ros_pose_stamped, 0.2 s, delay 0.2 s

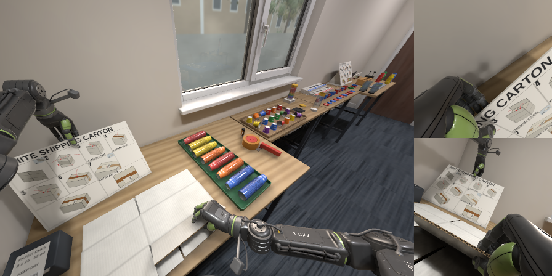R 327 18 67, 20 63 -75, 59 54 60, 0, tips 17 36 123, 20 49 124, 3 49 123, -13 49 122, -27 48 109. L 601 509 252, -30 -18 -94, -81 -48 35, 27, tips 15 -26 124, 20 -68 126, 4 -67 125, -12 -68 122, -28 -68 109. Base. Head -5 38. Camera 109 -6 618, 79 -7 -61, -8 -100 0
right_pose: {position: {x: 0.3270, y: 0.0180, z: 0.0666}, orientation: {x: -0.328, y: -0.877, z: -0.350, w: 0.017}}
right_gripper: {position: 0.0000}
right_thumb: {thumb_x: 0.0168, thumb_y: 0.0355, thumb_z: 0.1226}
right_index: {index_x: 0.0203, index_y: 0.0487, index_z: 0.1243}
right_middle: {middle_x: 0.0028, middle_y: 0.0490, middle_z: 0.1233}
right_ring: {ring_x: -0.0130, ring_y: 0.0487, ring_z: 0.1225}
right_little: {little_x: -0.0272, little_y: 0.0475, little_z: 0.1087}
left_pose: {position: {x: 0.6013, y: 0.5088, z: 0.2523}, orientation: {x: 0.855, y: -0.488, z: -0.090, w: 0.154}}
left_gripper: {position: 0.0270}
left_thumb: {thumb_x: 0.0151, thumb_y: -0.0257, thumb_z: 0.1241}
left_index: {index_x: 0.0205, index_y: -0.0681, index_z: 0.1256}
left_middle: {middle_x: 0.0038, middle_y: -0.0673, middle_z: 0.1248}
left_ring: {ring_x: -0.0122, ring_y: -0.0676, ring_z: 0.1216}
left_little: {little_x: -0.0277, little_y: -0.0679, little_z: 0.1092}
base: {forward: 0.0000, left: 0.0000, turn_left: 0.000}
head: {pan: -0.082, tilt: 0.659}

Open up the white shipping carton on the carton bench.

right_pose: {position: {x: 0.3265, y: 0.0178, z: 0.0665}, orientation: {x: -0.327, y: -0.878, z: -0.348, w: 0.020}}
right_thumb: {thumb_x: 0.0181, thumb_y: 0.0675, thumb_z: 0.1058}
right_index: {index_x: 0.0184, index_y: 0.0269, index_z: 0.1115}
right_middle: {middle_x: 0.0042, middle_y: 0.0427, middle_z: 0.1201}
right_ring: {ring_x: -0.0129, ring_y: 0.0483, ring_z: 0.1219}
right_little: {little_x: -0.0272, little_y: 0.0474, little_z: 0.1087}
left_pose: {position: {x: 0.6060, y: 0.5116, z: 0.2635}, orientation: {x: 0.859, y: -0.490, z: -0.075, w: 0.131}}
left_gripper: {position: 0.0395}
left_thumb: {thumb_x: 0.0152, thumb_y: -0.0188, thumb_z: 0.1241}
left_index: {index_x: 0.0215, index_y: -0.0747, index_z: 0.1247}
left_middle: {middle_x: 0.0037, middle_y: -0.0744, middle_z: 0.1248}
left_ring: {ring_x: -0.0122, ring_y: -0.0752, ring_z: 0.1216}
left_little: {little_x: -0.0271, little_y: -0.0766, little_z: 0.1094}
head: {pan: -0.083, tilt: 0.659}
